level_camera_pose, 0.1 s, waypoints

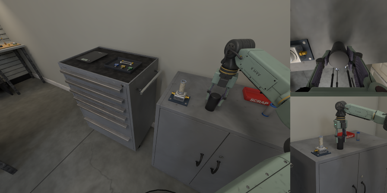R 349 390 454, 0 100 0, 82 0 -57, 46. Camera 459, 0 64 77, 100 0 0
R587598364500600500582500443046

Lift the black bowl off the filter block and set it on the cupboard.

R587598364500600500582500443060
